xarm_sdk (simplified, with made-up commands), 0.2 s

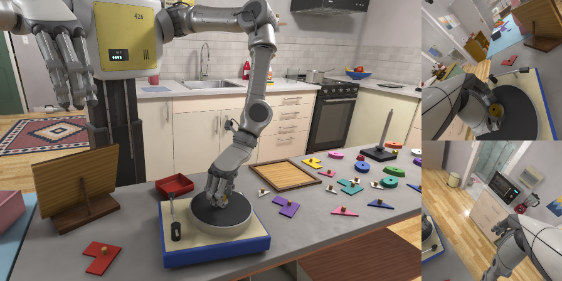R 608 -321 423, 0 0 -100, 100 0 0, 104, tips 9 -10 133, 25 112 135, 7 113 135, -11 113 131. L 652 -19 120, 1 -1 -100, -12 99 -1, 34, tips 14 -25 134, 25 -75 135, 7 -76 136, -11 -76 131. Camera 1049 -419 504, -69 62 -37, 66 75 3
right.set_servo_cartesian([608.2, -321.1, 423.1, -180.0, 0.1, 89.9])
right.set_gripper_position(850)
right.move_thumb(8.8, -9.9, 133.1)
right.move_index(24.9, 112.2, 134.9)
right.move_middle(6.5, 112.7, 135.3)
right.move_ring(-11.4, 113.1, 131.4)
left.set_servo_cartesian([652.4, -18.5, 119.9, -179.5, 0.8, -173.3])
left.set_gripper_position(282)
left.move_thumb(14.4, -25.2, 133.7)
left.move_index(24.8, -75.3, 135.4)
left.move_middle(6.6, -76.2, 135.6)
left.move_ring(-11.1, -76.3, 131.3)

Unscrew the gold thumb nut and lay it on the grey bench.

right.set_servo_cartesian([608.4, -321.4, 423.0, -180.0, 0.1, 89.9])
left.set_servo_cartesian([652.3, -18.9, 123.5, -179.8, -0.1, -195.6])
left.move_thumb(14.8, -25.2, 133.8)
left.move_index(25.3, -75.5, 135.4)
left.move_middle(6.6, -76.4, 135.1)
